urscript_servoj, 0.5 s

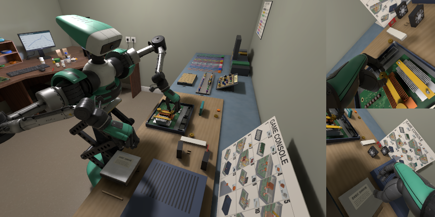R joints 110 105 -87 133 94 -64 5, 398 -324 163, 0 0 -100, 91 42 0, 32, tips 15 23 125, 23 71 126, 6 70 126, -10 40 66, -22 39 60. L joints 129 45 -124 129 58 -59 85, 467 90 78, 0 1 -100, -99 17 0, 16, tips 16 -32 124, 24 -64 125, 5 -62 125, -10 -42 56, -22 -42 51. Torso joints 205. Base. Camera 698 -702 644, -29 78 -55, 94 34 -1
servoj([1.9224, 1.8330, -1.5216, 2.3280, 1.6381, -1.1152, 0.0835]) # right
rq_move(170) # right
set_thumb([0.015, 0.023, 0.125]) # right
set_index([0.023, 0.071, 0.126]) # right
set_middle([0.006, 0.070, 0.126]) # right
set_ring([-0.010, 0.040, 0.066]) # right
set_little([-0.022, 0.039, 0.060]) # right
servoj([2.2465, 0.7831, -2.1642, 2.2432, 1.0198, -1.0257, 1.4764]) # left
rq_move(214) # left
set_thumb([0.016, -0.032, 0.124]) # left
set_index([0.024, -0.064, 0.125]) # left
set_middle([0.005, -0.062, 0.125]) # left
set_ring([-0.010, -0.042, 0.056]) # left
set_little([-0.022, -0.042, 0.051]) # left
set_torso([0.205])
set_base([0.000, 0.000, 0.0000])

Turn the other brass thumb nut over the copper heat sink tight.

servoj([1.9220, 1.8341, -1.5222, 2.3294, 1.6369, -1.1150, 0.0837]) # right
rq_move(171) # right
set_little([-0.021, 0.039, 0.060]) # right
servoj([2.1804, 0.9517, -2.1374, 2.0992, 1.5796, -0.6322, 0.1753]) # left
rq_move(254) # left
set_thumb([0.015, -0.050, 0.117]) # left
set_index([0.022, -0.053, 0.122]) # left
set_middle([0.005, -0.054, 0.122]) # left
set_ring([-0.011, -0.043, 0.056]) # left
set_little([-0.021, -0.041, 0.052]) # left
